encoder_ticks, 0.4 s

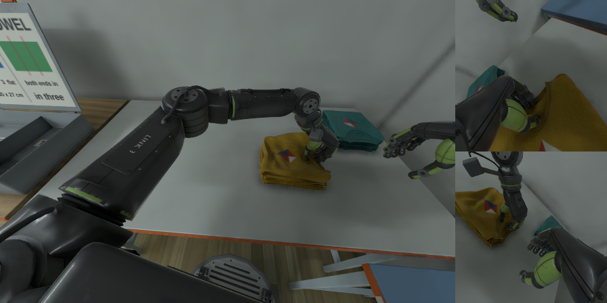R joints 99 80 -72 119 -87 78 -161, 414 -308 187, -1 0 -100, 92 39 -1, 44, tips 15 17 125, 21 76 125, 4 77 125, -12 76 121, -28 79 109. L joints 95 -2 -96 62 110 -51 -22, 503 -176 61, 0 0 -100, -16 99 0, 18, tips 15 -27 125, 21 -60 125, 4 -59 125, -12 -59 122, -28 -60 110. Torso joints 291. Base. Camera 97 19 459, 66 18 -73, 27 -96 0
3172,2954,1234,3402,1062,2935,212,44,15,17,125,21,76,125,4,77,125,-12,76,121,-28,79,109,3124,2020,953,2754,3302,1464,1800,18,15,-27,125,21,-60,125,4,-59,125,-12,-59,122,-28,-60,110,291,0,0,2048

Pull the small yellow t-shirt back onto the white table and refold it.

3172,2953,1234,3401,1062,2935,212,44,15,18,125,21,77,125,4,76,125,-12,77,121,-28,79,109,3118,2021,952,2754,3302,1468,1797,9,15,-28,125,21,-51,126,4,-50,126,-12,-51,122,-28,-51,109,291,0,0,2048
